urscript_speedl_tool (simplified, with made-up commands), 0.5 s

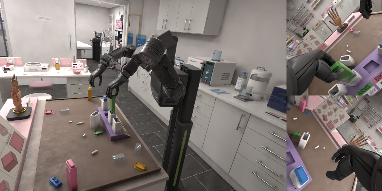R -294 385 1139, 0 100 0, -70 0 -71, 36, tips 12 15 105, 18 63 106, 4 63 106, -11 64 103, -23 65 92. L -149 386 958, 0 100 0, 93 0 37, 18, tips 12 -24 104, 17 -54 105, 4 -55 105, -11 -54 102, -23 -51 92. Base. Camera 1452, 4 35 93, 99 -10 0

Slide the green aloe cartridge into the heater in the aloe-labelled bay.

right: speedl(in_tool([0.000, 0.000, 0.000, 0.00, 0.00, 0.00]), a=5)
right: rq_move(141)
right: set_thumb([0.000, 0.000, 0.000])
right: set_index([0.000, 0.000, 0.000])
right: set_middle([0.000, 0.000, 0.000])
right: set_ring([0.000, 0.000, 0.000])
right: set_little([0.000, 0.000, 0.000])
left: speedl(in_tool([-0.003, 0.001, 0.019, 0.02, 0.00, -0.02]), a=5)
left: rq_move(245)
left: set_thumb([0.000, 0.000, 0.000])
left: set_index([0.000, 0.000, 0.000])
left: set_middle([0.000, 0.000, 0.000])
left: set_ring([0.000, 0.000, 0.000])
left: set_little([0.000, 0.000, 0.000])
set_base([0.000, 0.000, 0.000])
